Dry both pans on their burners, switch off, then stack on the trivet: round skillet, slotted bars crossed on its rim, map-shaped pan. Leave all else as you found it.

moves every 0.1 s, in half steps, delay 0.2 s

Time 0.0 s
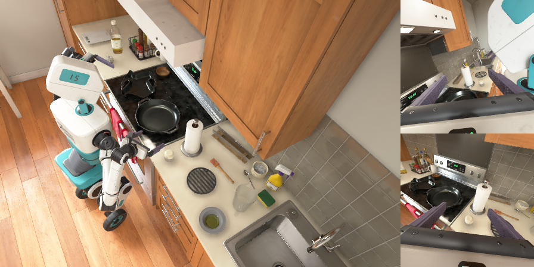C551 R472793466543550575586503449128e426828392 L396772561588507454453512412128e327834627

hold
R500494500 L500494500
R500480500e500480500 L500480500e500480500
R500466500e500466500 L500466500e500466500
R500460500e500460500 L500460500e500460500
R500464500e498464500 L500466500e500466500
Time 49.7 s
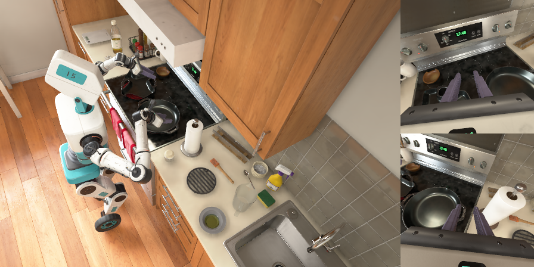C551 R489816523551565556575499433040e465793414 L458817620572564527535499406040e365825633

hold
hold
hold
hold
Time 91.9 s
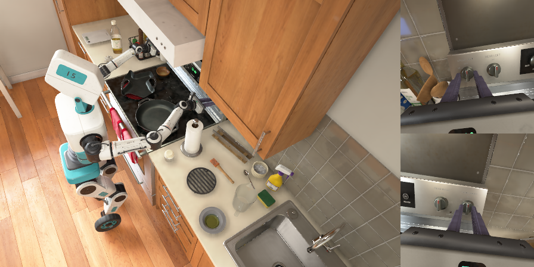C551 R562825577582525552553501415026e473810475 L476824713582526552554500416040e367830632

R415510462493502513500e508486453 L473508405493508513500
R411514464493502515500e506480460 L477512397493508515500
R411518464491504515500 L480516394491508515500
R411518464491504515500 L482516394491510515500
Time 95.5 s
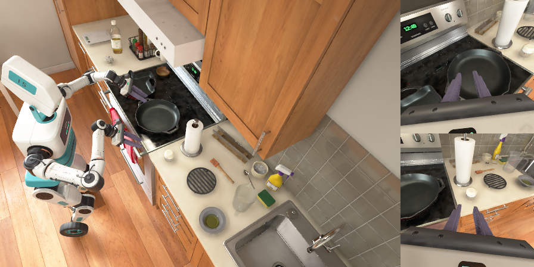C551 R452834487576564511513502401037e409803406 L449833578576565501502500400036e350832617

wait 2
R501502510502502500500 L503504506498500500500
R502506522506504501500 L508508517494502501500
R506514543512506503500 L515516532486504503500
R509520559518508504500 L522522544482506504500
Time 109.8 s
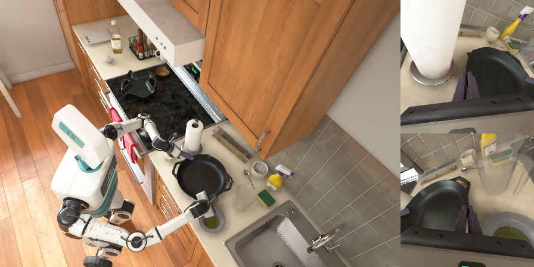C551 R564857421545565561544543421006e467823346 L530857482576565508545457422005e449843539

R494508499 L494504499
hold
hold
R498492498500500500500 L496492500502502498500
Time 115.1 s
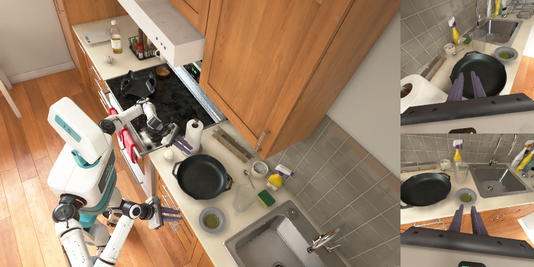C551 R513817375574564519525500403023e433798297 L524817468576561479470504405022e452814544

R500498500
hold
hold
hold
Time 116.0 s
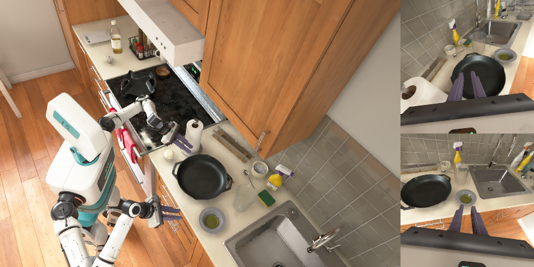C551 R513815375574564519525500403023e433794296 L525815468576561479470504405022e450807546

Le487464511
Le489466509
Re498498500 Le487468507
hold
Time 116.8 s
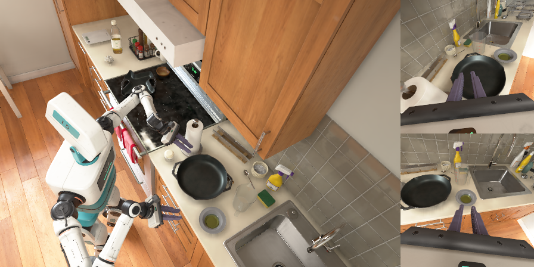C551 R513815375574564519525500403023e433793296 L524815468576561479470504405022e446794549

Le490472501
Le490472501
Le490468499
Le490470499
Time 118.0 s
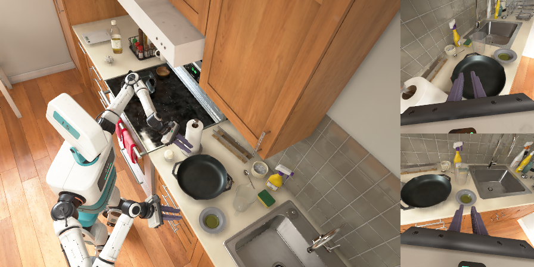C551 R513815375574564519525500403023e433794297 L525815468576561479470504405022e438771549

L500500500
hold
hold
B504500500
B515500499
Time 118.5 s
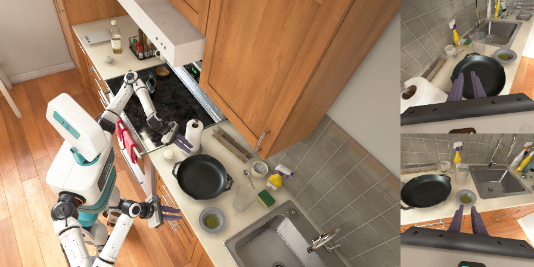C551 R513815375574564519525500403023e433794297 L524814468576561479470504405022e437769549

B530500498
B544500496
B553500496
B555500496
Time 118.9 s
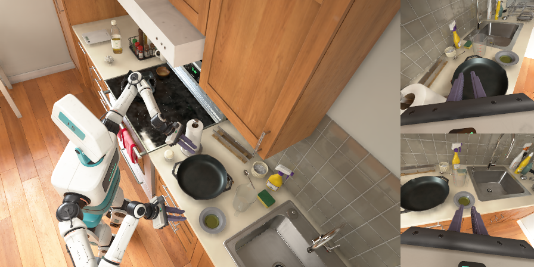C551 R521814373574564519525500403023e439794296 L533814466576561478470504405022e444769548

B552500496
B543499496
B530499498
B515500499
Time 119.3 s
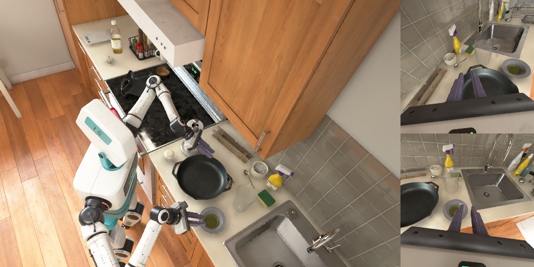C551 R544815368574565518523500403023e460794292 L557815461576561477468504405022e469769544

B503501493
B499500477
L498498498 B500500460
R501502494 B502500450
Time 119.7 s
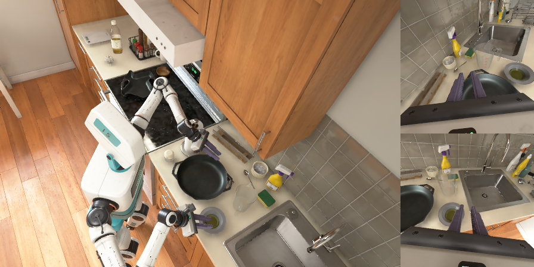C551 R549815365575565517522500402023e468794290 L564815458575561476467504406022e479769542

B503500449
B503500458
B502500476
R502500502
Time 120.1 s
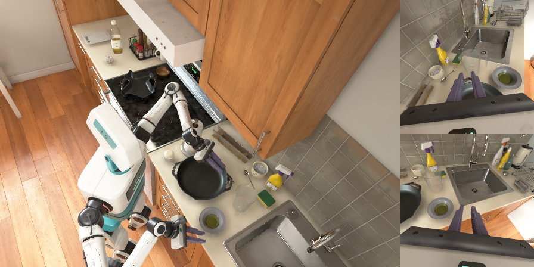C551 R540815347576564506507500400023e450794285 L568814437571561465454504412022e495768533

L500500504
R500500500 L500500502 B499500507
R498500498 L500500498 B497500516
B497499515
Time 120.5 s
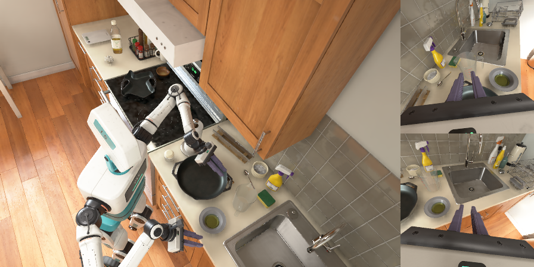C551 R539815345576564504505500400023e445794284 L569814434570561464451504413022e500769530

hold
hold
hold
hold
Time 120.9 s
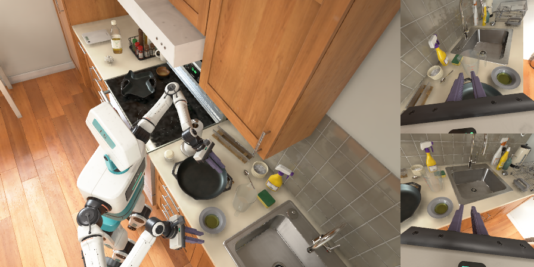C551 R540815348576564506508500400023e448794285 L567814438571561466454504411022e496769533

hold
hold
hold
hold
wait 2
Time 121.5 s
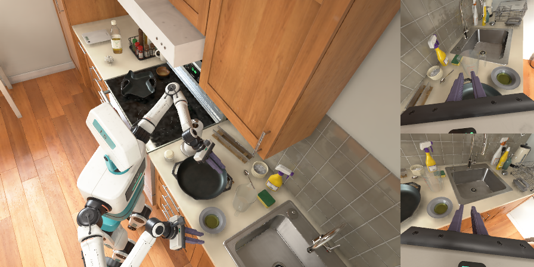C551 R540815348576564506508500400023e448794285 L568814438571561466454504411022e496769532

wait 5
B500500503
B500500507
B500500509
B499500507
L502502502 B500500498
R498500498 L507506507500502504500
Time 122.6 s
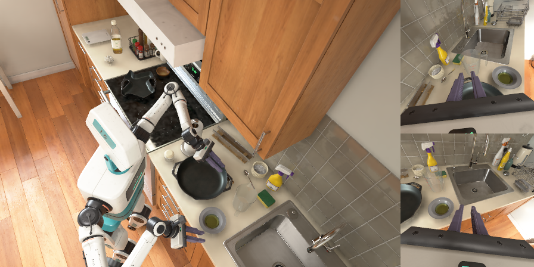C551 R541815350576564507510500400023e450794285 L567814441572561467456504410022e494769534

R498500496 L517516514501504508500e501522508
L529528533501504514500e498542518
R502500504 L537536556500504518500e494556522
L546540573502506522500e490556523
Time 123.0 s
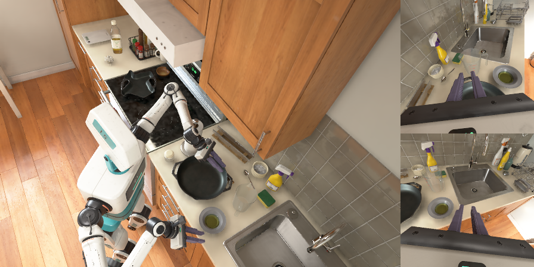C551 R541815349576564507509500400023e449794285 L569816441569563466454503411022e494771534

L549540581502510522500e491540515
L547538583502510520500e491524511
L542532586503510516500e495516506
L540530592503510512500e498514504
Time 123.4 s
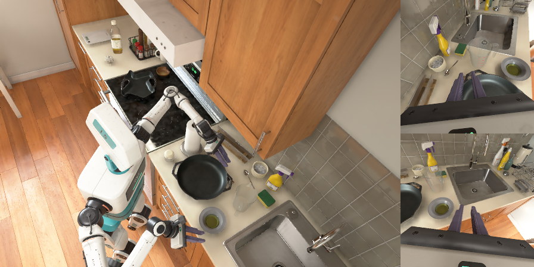C551 R541815350576564507509500400023e450794285 L579824456557574463450496414022e493782539

L537526594503510510500e496508504
L533526595503510508500
L531524595503510506500
L529524597504510502500
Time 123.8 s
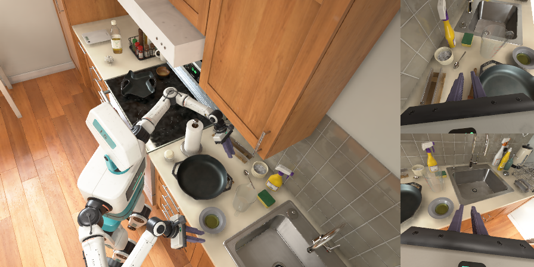C551 R541815350576564507509500400023e449794285 L587831476545580460444491418022e492784540

L527524599504510500500
L523526601504510498500
L521528598504510496500
L519530598505510492500
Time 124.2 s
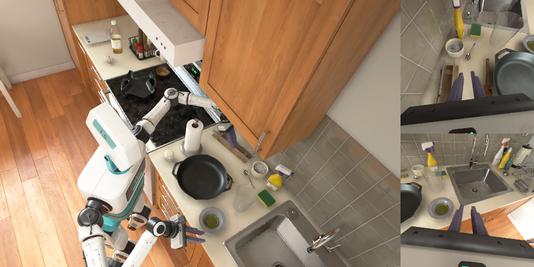C551 R541815350576564507509500400023e450794285 L594836497540582458438490422022e493786539

L517532596505508492500
L514530588505508492500e521502486
L511526571505508492500e519504486
L508518549505504492500e513506493
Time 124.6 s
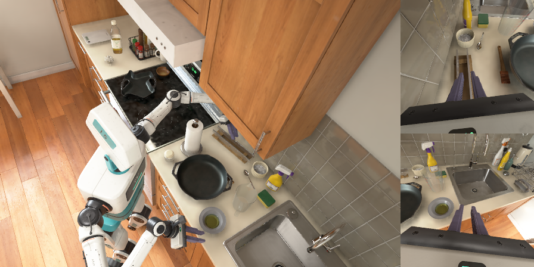C551 R541815350576564507509500400023e450794285 L597843519540581457432495427022e496788537

L503512528e506504497
L503504514502500498500
hold
hold
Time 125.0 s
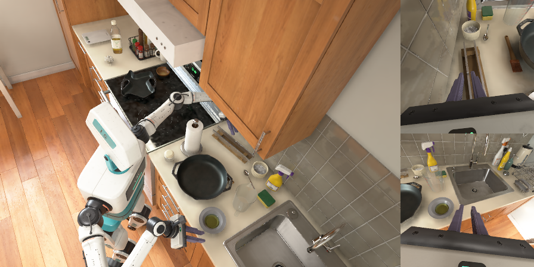C551 R541815350576564507509500400023e449794285 L599847530542580457429499430022e500789535

L502506496
L505516492
L509530487
L511542485
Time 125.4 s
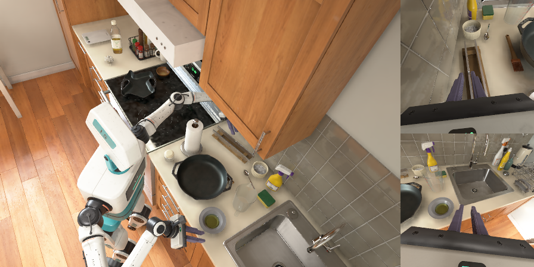C551 R541815350576564507509500400023e449794285 L599848530542580458429500430022e500789535

L514548483
L513550485
L511544491
L507536495
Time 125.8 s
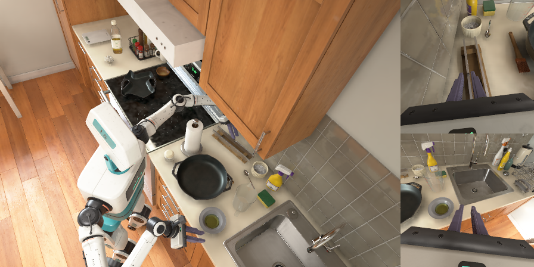C551 R541815350576564507509500400023e450794285 L602856527542580457429500430022e503791533

L502524496
L502514498
L502506498
hold
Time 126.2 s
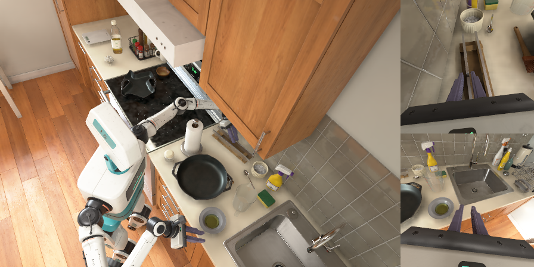C551 R541815350576564507509500400023e450794285 L603864525542580458429500430022e505794531

hold
L500500500500500500477
hold
hold
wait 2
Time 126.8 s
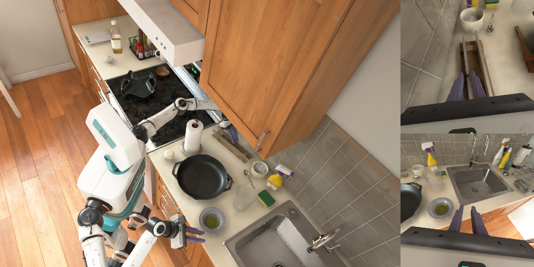C551 R541815350576564507509500400023e449794285 L604865525542580458429500430022e506795531

L500500502
hold
hold
L500492500
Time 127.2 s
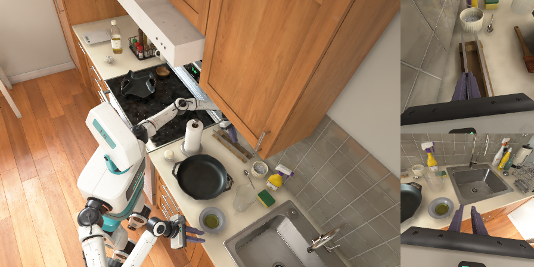C551 R541815350576564507509500400023e449794285 L603865525542580457429500430008e505795531

L500482500
L502464498
L502448496
L505434486500496498500
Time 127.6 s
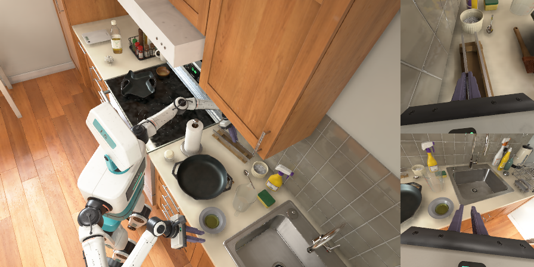C551 R541815350576564507509500400023e450794285 L603862525541581458429500430008e505794531

L510428475500490498500
L514428457500484500500
L516432439498480500500
L511440427498478500500
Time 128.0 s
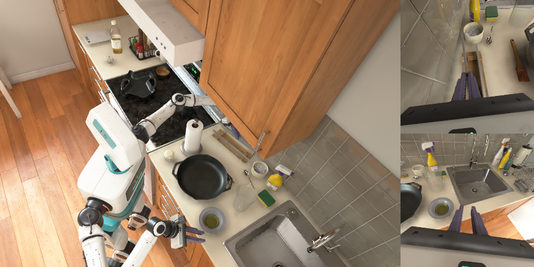C551 R541815350576564507509500400023e450794285 L605848521544581461433501426008e502789533

L501448420498478500500
L488458415498480500500
L478468412498482500500
L464478412498484500500
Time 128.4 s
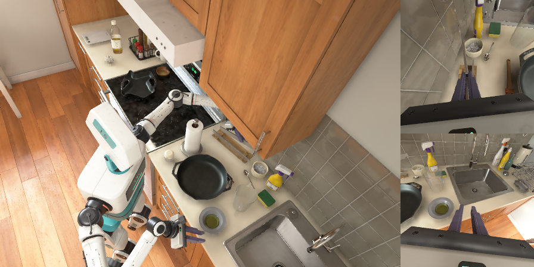C551 R541815350576564507509500400023e450794285 L607836505550580468446501416008e499784535

L454486413498486500500
L445490417498490502500
L439490418498494502500
L435488422
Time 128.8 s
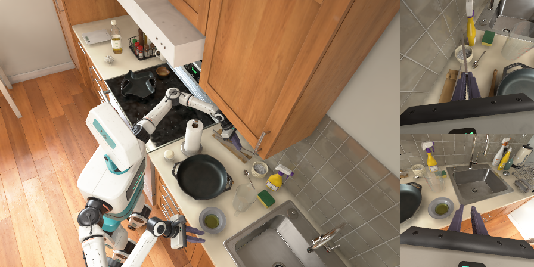C551 R541815350576564507509500400023e450794285 L598832486554580475457501410008e495783537

L433484425
L430476429
L430470431
L430464433500506500500
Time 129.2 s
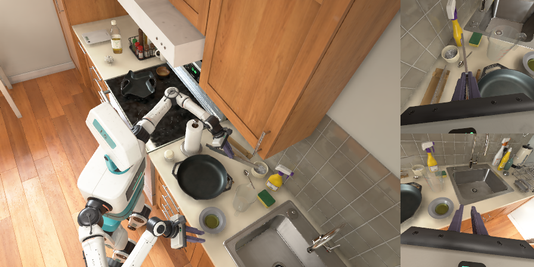C551 R541815350576564507509500400023e450794285 L584829469555580475459500409008e494783538

L434456436500508500500e505470488
L441454444498508502500
L450458455500508502500
L465468471500506502500
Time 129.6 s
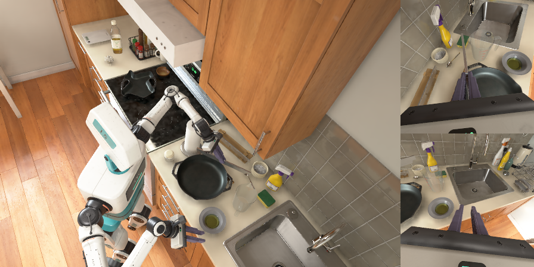C551 R541815350576564507509500400023e450794285 L570821455554580474455500410008e494779537

L480478482500504500500
L491488491
hold
hold
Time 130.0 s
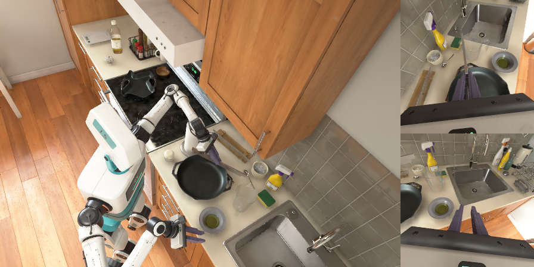C551 R541815350576564507509500400023e450794285 L563815450552580472452500412008e495774535

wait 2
B499500501
B495500510
B489500525
R498498504 L498498504 B484499535
